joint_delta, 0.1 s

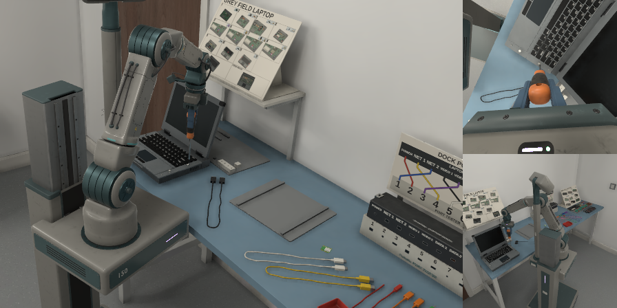R joints -97 23 7 96 -1 61 79, -54 494 211, -4 -1 -100, -41 91 0, 31. Torso joints 489. Base. Camera 963 -824 1013, -47 74 -48, 82 57 8

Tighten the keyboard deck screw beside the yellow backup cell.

R547510563490470513234490 B500500500
